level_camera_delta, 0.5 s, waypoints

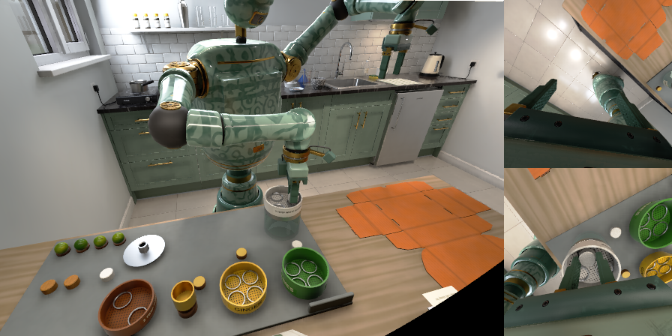R 110 405 526, 1 100 0, 0 0 -100, 29. L 497 134 884, 0 100 0, -76 0 -64, 110. Base. Camera 1366, -1 51 86, 100 2 0

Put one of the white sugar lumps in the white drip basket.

R500513500500500500515 L500500500 B500500500
